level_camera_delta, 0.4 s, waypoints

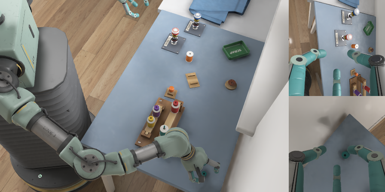R 234 1135 380, 55 82 -13, -80 57 18, 54, tips 0 -35 146, 30 18 147, -30 18 147. L -21 955 1049, 55 84 6, 83 -55 8, 54, tips 0 35 147, 30 -17 147, -30 -18 147. Camera 1184, 0 85 53, 100 0 0

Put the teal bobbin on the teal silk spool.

R500509500500501499499t500500500i500500500m499500500 L500500500500500500501t500500500i500500500m500500500
